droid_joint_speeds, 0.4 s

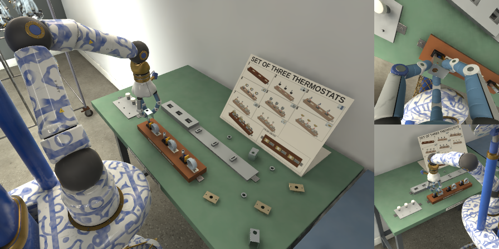R joints -102 36 -71 113 39 61 92, 337 299 953, 1 -1 -100, 19 -98 1, 24, tips 0 -19 145, 18 10 146, -18 10 146. Torso joints 512. Base. Camera 124 -490 1559, 34 68 -65, 89 -46 -2

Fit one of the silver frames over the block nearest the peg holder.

[0.10, 0.13, 0.12, -0.03, 0.05, 0.00, 0.01, 0.93, 0.000, -0.001, 0.003, 0.000, 0.000, 0.000, 0.001, -0.001, -0.002, 0.000, 0.000, 0.000, 0.000]
